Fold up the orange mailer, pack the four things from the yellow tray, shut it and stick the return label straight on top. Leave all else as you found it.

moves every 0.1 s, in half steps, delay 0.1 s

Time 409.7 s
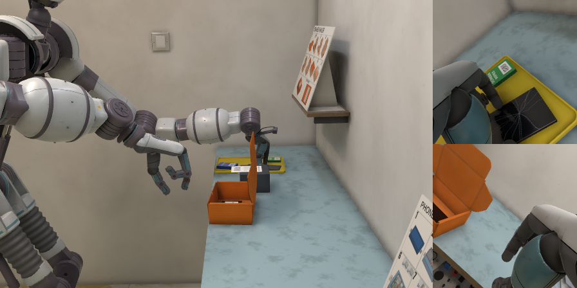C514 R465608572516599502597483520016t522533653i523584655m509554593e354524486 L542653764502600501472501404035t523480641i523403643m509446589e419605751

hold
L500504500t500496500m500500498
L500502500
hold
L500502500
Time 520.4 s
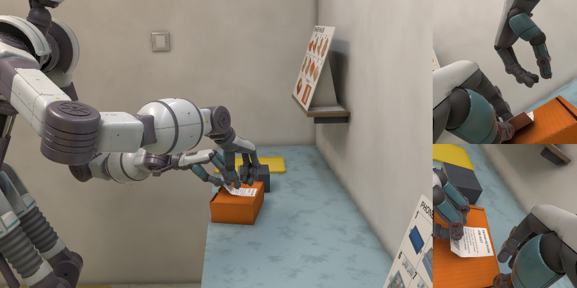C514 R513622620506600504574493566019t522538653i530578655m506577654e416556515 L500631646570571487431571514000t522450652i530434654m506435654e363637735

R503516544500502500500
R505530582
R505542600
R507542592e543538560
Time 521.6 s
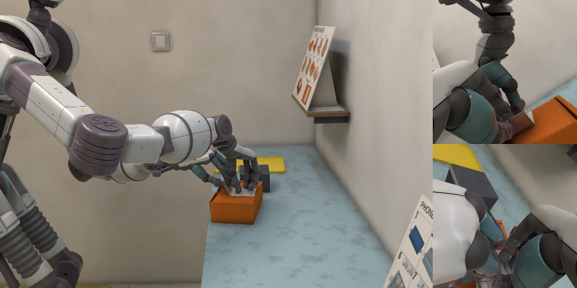C514 R515634642505600503576494565020t522537653i530578655m506577654e427567530 L500632646569571487431571514000t522450653i530434654m506435654e363637735

R501526497
R502528499
R502530499t499502500 Lt500488496i499508497m501504498
hold
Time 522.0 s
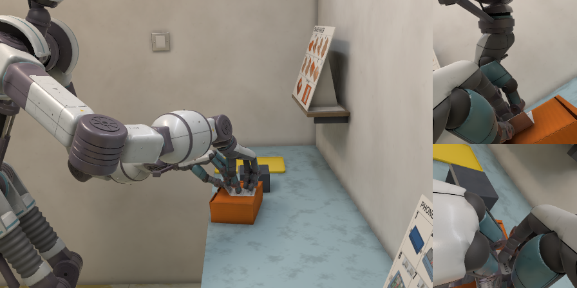C514 R515634643505600502576495565019t521537653i530578655m506577654e427567530 L500632646569571487431571514000t522450653i530434654m506435654e363636735

R501532497
Rt500503499
hold
hold
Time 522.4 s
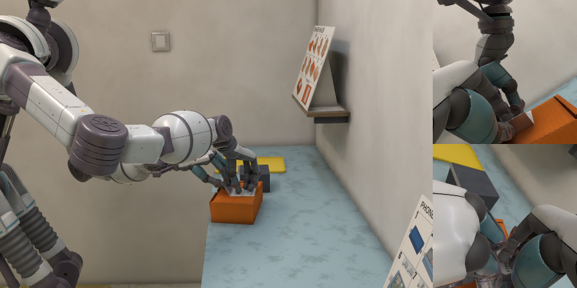C514 R514634642504600502576495565019t521538653i530578655m506577654e428567531 L500632646569571487431571514000t521451653i529435654m507435654e363637735

hold
L502494499t500490497i500505498m500503499
Rt500503501 L503492501t500497499i500502500m500501500
R502530499 L504492499t500501500i500499500m500499500
hold
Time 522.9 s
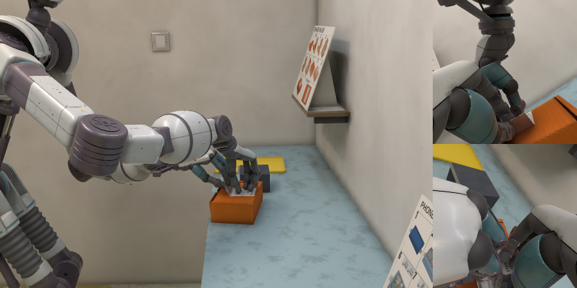C514 R514634642505600502576495565019t521538653i530578655m506577654e428567531 L500632646569571487431571514000t521453653i529435654m507435655e363637735

L504496499i500498500m500498500
Rt501502500 L506498498t500499499i500498500m500498500
Lt500501499i500497500m500497500
Lt500505499i500493500m500492500
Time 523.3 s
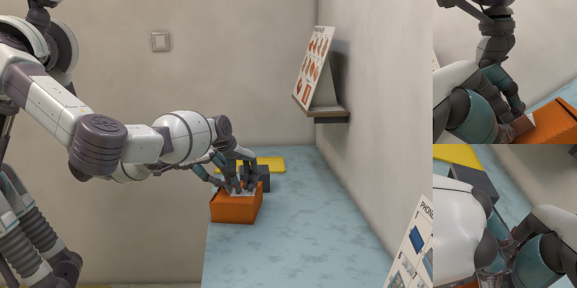C514 R514634643505600502576495565018t521539654i530578655m506577654e428567531 L501631646570571487431571514002t521455654i529433654m507433654e364636734

L503500501t501508499i500490501m500490500
Rt502502499 Lt501508499
Lm499496500
Li501499500
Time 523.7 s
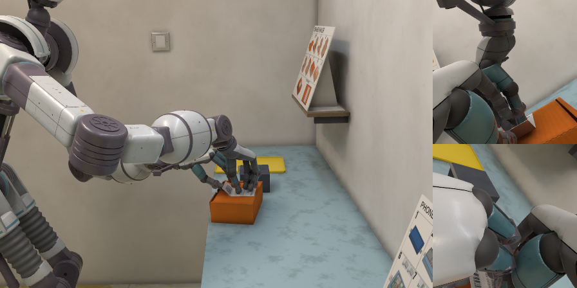C514 R514634642505600502576495565019t521538653i530578655m506577654e428567531 L501631646570570487431571514022t521465653i529423655m507423654e364636734

L498502501t501500500i501499500
L494504502t501499500
L492504503t501497500
L491502504t501496500
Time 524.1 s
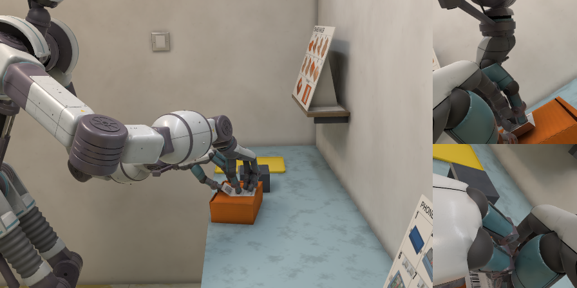C514 R514634642505600502576495565019t521538653i530578655m506577654e428567531 L500631646570570487431571514025t522467653i530422655m506422654e363637734

Rt502503501 L488502503t500496500
L485502503t500496500
L485500503t499497500
Rt501503500 L485496503
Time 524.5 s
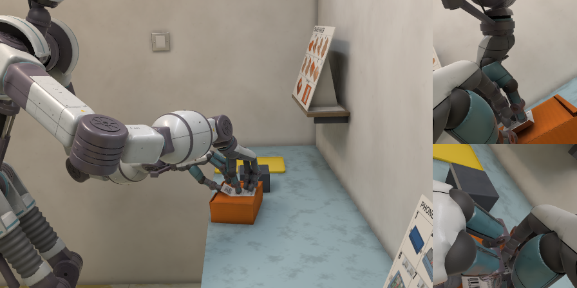C514 R515634642504600502576495565019t522538654i530578655m506577654e428567531 L498632647570570487431571514021t523463654i530422655m506422654e361637735

L485496503
R502532499 L491504504
L495506503
R503534498 L495504503
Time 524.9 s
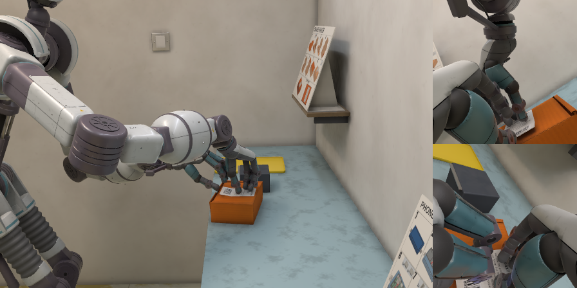C514 R514634642505600502576495565018t521539653i530578655m506577654e428567531 L495631647570570487431571514020t522462653i530422655m506422654e358637736

L492502503e492498510
R502534499 L492504503
L494504502
L494504502
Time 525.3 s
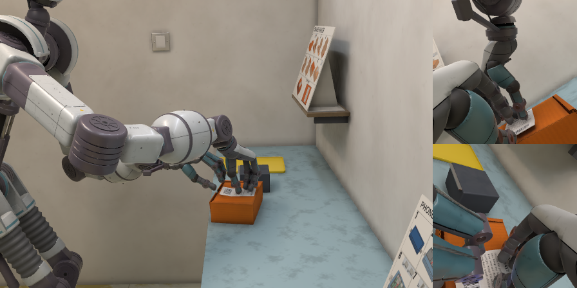C514 R514634642505600502576495565018t521539653i530578655m506577654e428567531 L492631648570570487431571514019t522462653i530422655m506422654e356637737

L495504503
Rt502502499 L499504503
hold
Rt502501500
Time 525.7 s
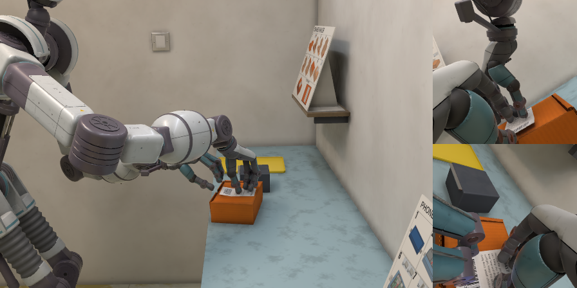C514 R514634642505600502576495565018t521539653i530578655m506577654e428567531 L491631648570570487431571514019t522462653i530422655m506422654e355637738

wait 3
L506504501
L508506502
hold
hold
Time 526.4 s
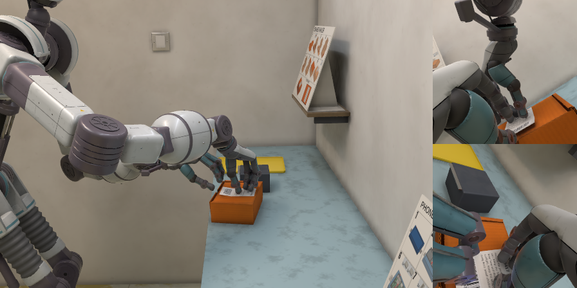C514 R514634642505600502576495565019t521538653i530578655m506577654e428567531 L491631649570570487431571514019t522462653i530422655m506422654e355637738

L504504499
hold
R502532499502500499500
R503530501496498505500
R506528501492498510500
R507524503490498514500
